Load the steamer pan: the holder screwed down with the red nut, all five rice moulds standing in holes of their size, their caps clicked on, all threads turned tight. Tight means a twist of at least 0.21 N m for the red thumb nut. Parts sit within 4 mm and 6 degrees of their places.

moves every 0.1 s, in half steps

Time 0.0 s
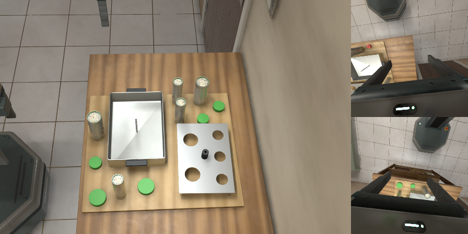C557 R400735380500600500493500600128e371681301 L451748515500600500493500600128e383688567

R498498501 L498498501
B501501497
B502503490
B504507479
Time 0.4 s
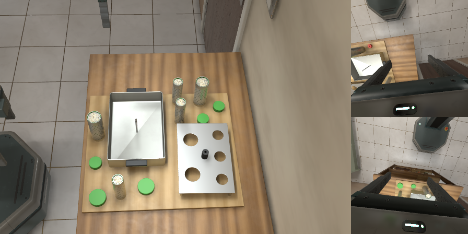C557 R399735379500600500495500600128e370681301 L453748512500600500495500600128e385688566

B507510469
B509513459
L498500501 B511515450
B512518442
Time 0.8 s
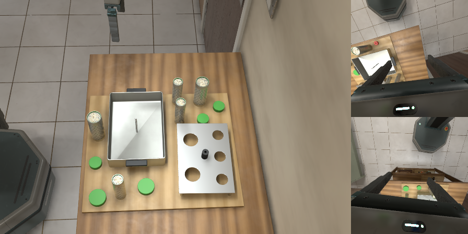C557 R393735370500600500509500600128e356681297 L465748495500600500509500600128e403688559

B514519436
B515521431
B517522426
B517523423
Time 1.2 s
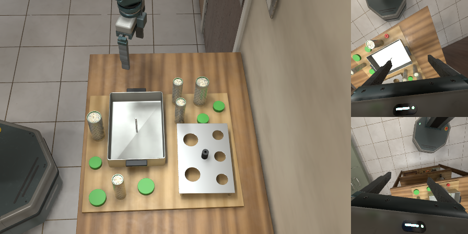C557 R382735358500600500530500595128e330681295 L478748465500600500530500595128e431688541

B518523422
B517524422
B517523423
R497498502 B516522425
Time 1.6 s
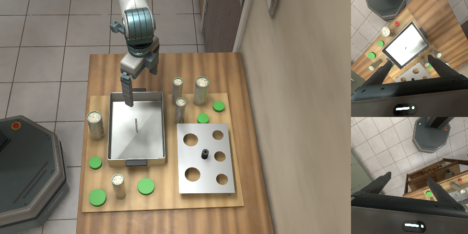C557 R367735348500600500552500586128e301681299 L485748429500600500552500586128e458688514

B516521430
B514520436
B513517443
B511515450
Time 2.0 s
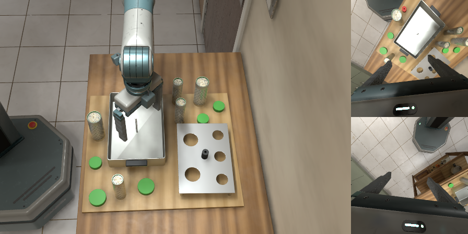C557 R353735343500600500567500574128e278681307 L485748399500600500567500574128e474688487

B509512459
B506510469
B504506479
B502503489
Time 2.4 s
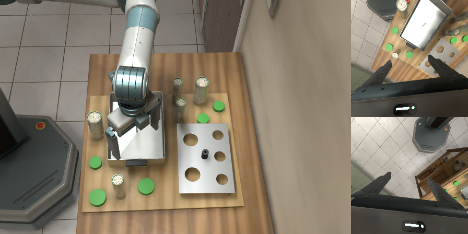C557 R346735341500600500573500568128e268681313 L483748386500600500573500568128e481688472

hold
hold
L502496503
L510488506500494500500
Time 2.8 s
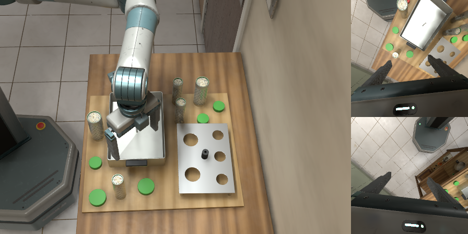C557 R346735341500600500573500568128e267681314 L483747386500600500573500568128e481688471

L525484511500486500500
L547498517500472500500
L566522522500462500500
L578542527500456500500
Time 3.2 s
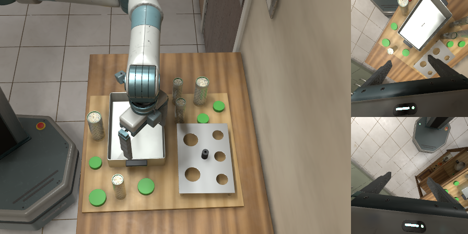C557 R346735341500600500573500568128e267681314 L491748389500600501561500579128e481689473

L583552528500454500500
L584556530499452498500
L586556529499452498463
L585554527499452498500
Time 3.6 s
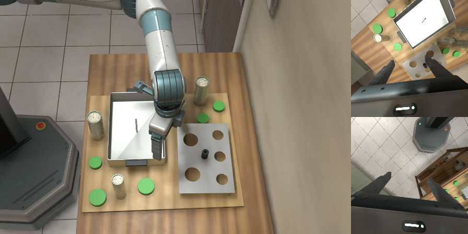C557 R346735341500600500573500568128e267681314 L504757392499600500540500592108e482694475

L583554528499452498460
L583554528501452497460
L584556530501452497474
L586556529499452498500
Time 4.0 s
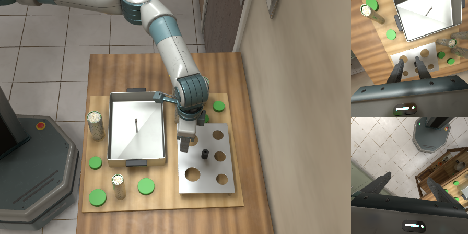C557 R346735341500600500573500568128e267681314 L520767397500600500509500600041e483699474

L583556528499454498500
L580560528499456498500
L571564524501460497500
L552562518501470497500
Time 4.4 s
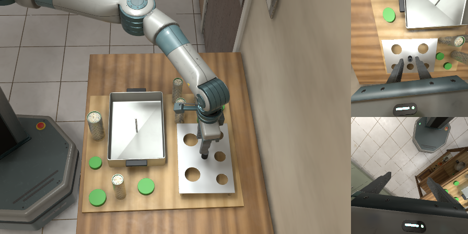C557 R346735341500600500573500568128e267681314 L534778401499600500483500599041e482705469

L529556511501482497500
L513536506
L505518504499496498500
L499504503
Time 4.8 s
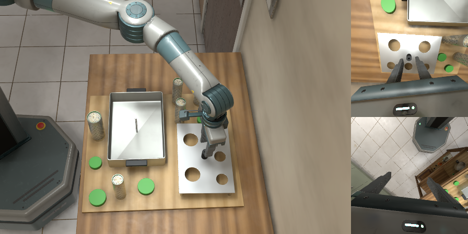C557 R346735341500600500573500568128e267681314 L537785402500600500477500597041e481709466

hold
L497498502500500500500
hold
hold
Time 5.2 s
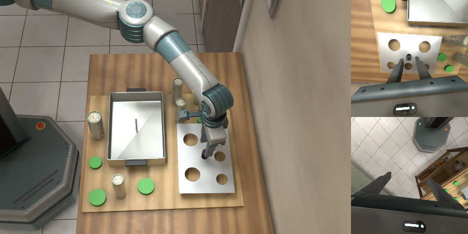C557 R346735341500600500573500568128e267681314 L537785402500600500477500597041e481709466

hold
L498512501
L497528499
L497548499
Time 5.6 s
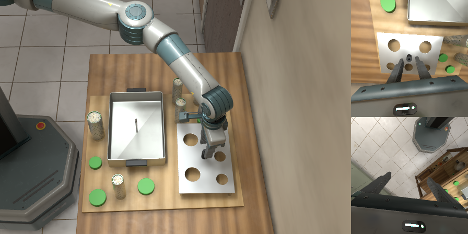C557 R346735341500600500573500568128e267681314 L537788402500600500477500597041e480710465

L498558501
L497554502
L498542504
L497526502
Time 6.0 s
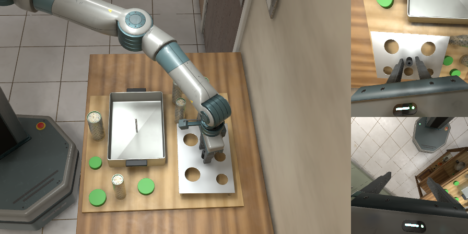C557 R346735341500600500573500568128e267681314 L537796402500600500477500597041e479715464

hold
hold
L497498502500500500460
hold
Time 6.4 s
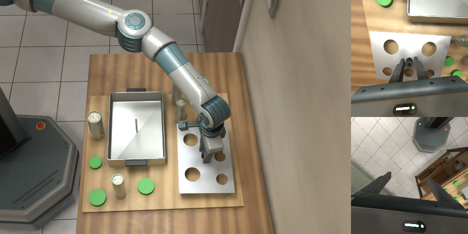C557 R346735341500600500573500568128e267681314 L537798401500600500477500597021e479716463

hold
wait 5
L495494503
hold
hold
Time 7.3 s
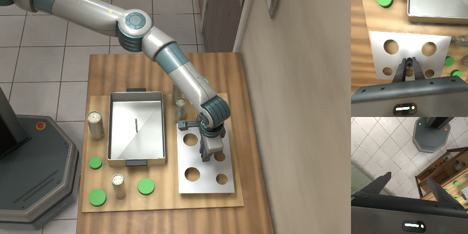C557 R346735341500600500573500568128e267681314 L537798402500600500477500597021e479716464

L495494503
hold
hold
hold
L497472502
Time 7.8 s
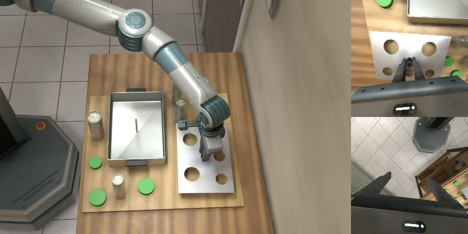C557 R346735341500600500573500568128e267681314 L536797402500600500477500597021e479716464

L497444502
L498408501
L497380502
L497364502
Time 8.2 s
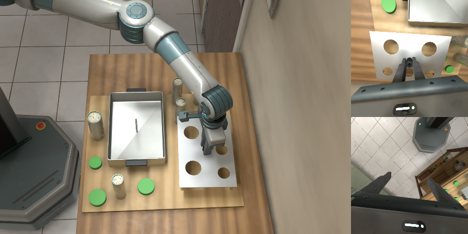C557 R346735341500600500573500568128e267681314 L537785402500600500477500597021e481710466

L495360503
L491370505
L484388509
L460420518e508456542
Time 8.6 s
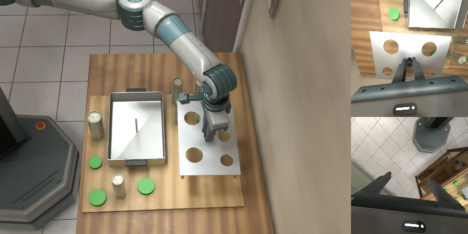C557 R346735341500600500573500568128e267681314 L535762402500600500477500597021e481698468

L435450531e515470574
L407474547e517480606
L388488558
L375494560499498503500
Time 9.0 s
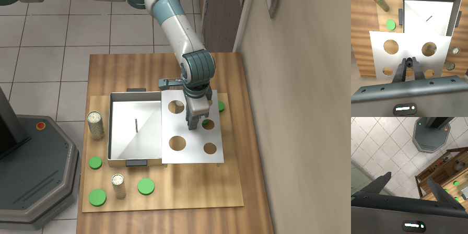C557 R346735341500600500573500568128e267682314 L520758410501600500477500597021e484694485

L371496560
L369498561
L369498561501498502500
L369498561
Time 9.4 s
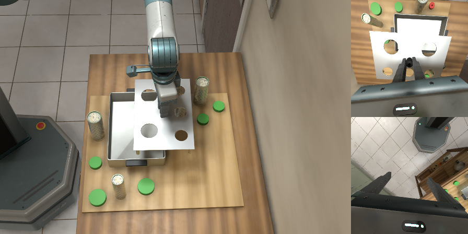C557 R346735341500600500573500568128e267682314 L499758420501600500476500597021e485694503

L374498561
L387506553499498503500e494504554
L408520544e495506540
L436548530e498518524
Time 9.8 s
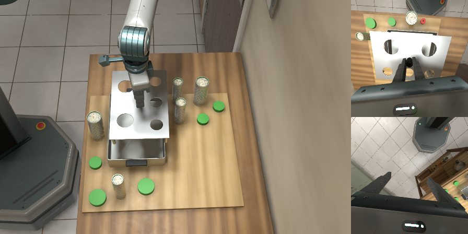C557 R346735341500600500573500568128e267681314 L482759429501600500475500597021e484695513

L462572517e501530509
L482578508e502530499
L491568505
L497542502
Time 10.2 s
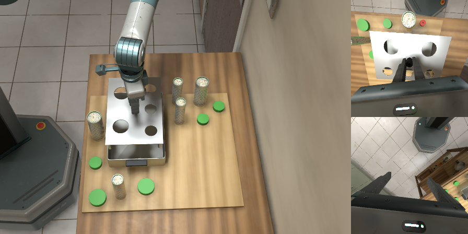C557 R347735341500600500573500568128e267681313 L479772430500600500475500597021e484699515

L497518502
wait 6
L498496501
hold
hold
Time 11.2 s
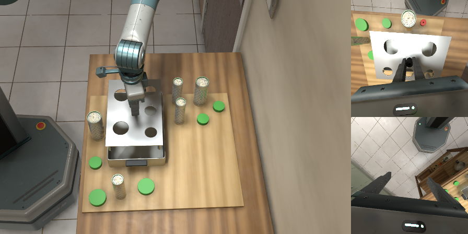C557 R346735341500600500573500568128e267681314 L478774430500600500475500597021e484700515

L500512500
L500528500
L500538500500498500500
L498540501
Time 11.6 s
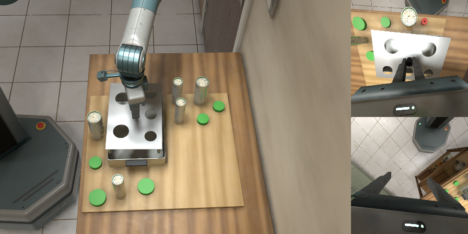C557 R346735341500600500573500568128e267681314 L479778430500600500475500597021e484702515

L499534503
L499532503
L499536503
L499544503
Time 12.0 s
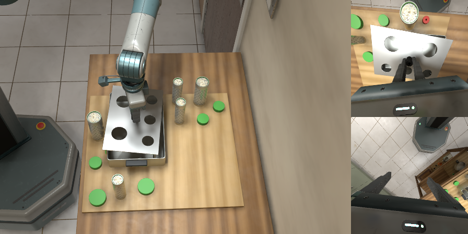C557 R346735341500600500573500568128e267681313 L479785430500600500474500597021e484705515

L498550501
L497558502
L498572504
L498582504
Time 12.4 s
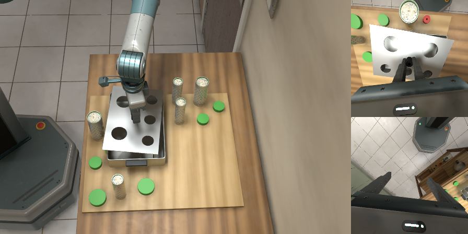C557 R345735342500600500573500568128e268681313 L479785430500600499474501597021e484706514

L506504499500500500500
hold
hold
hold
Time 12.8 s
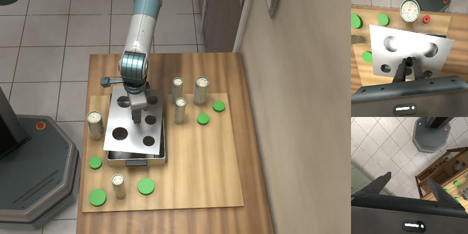C557 R347736341500600500573500568128e268682313 L480785430498600500474500596021e484706515

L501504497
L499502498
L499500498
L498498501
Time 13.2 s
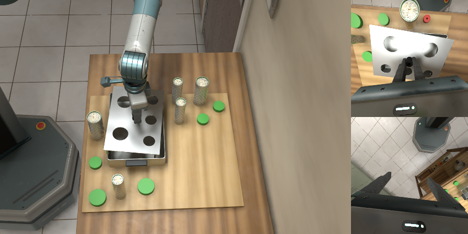C557 R346735341500600500573500568128e267682313 L480785430499600499474501597021e484706515

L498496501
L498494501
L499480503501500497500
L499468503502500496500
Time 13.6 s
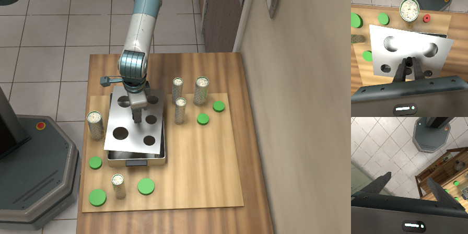C557 R346735341500600500573500568128e267681314 L480784430500600499474501597021e484706515

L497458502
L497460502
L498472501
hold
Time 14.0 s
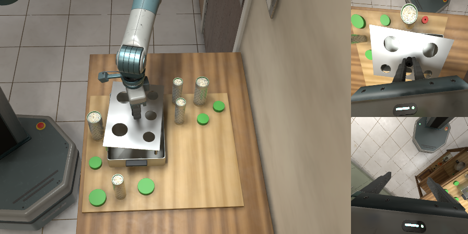C557 R346735341500600500573500568128e267681314 L480779430501600500474500597021e484704515

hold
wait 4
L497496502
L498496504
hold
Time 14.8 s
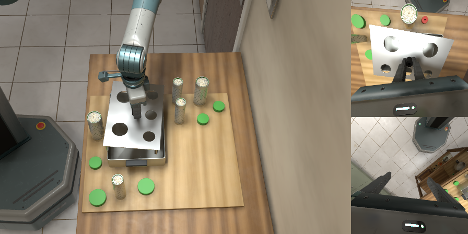C557 R346735341500600500573500568128e267681314 L480779430501600500474500597021e484704515

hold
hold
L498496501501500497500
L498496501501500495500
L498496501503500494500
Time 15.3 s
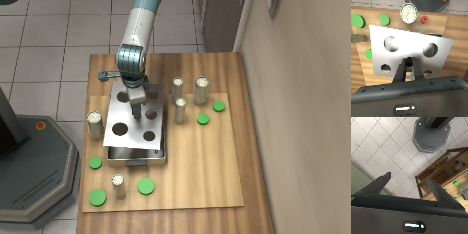C557 R346735341500600500573500568128e267681314 L480779430501600500474500597021e484704515

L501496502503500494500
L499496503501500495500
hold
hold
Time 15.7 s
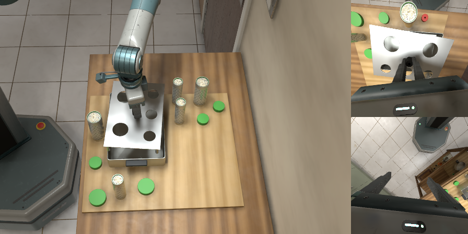C557 R346735341500600500573500568128e267681314 L480779431505600501474500597021e484703514

hold
hold
L498508501500492500500e501500495
L496516500500486500500e502502492
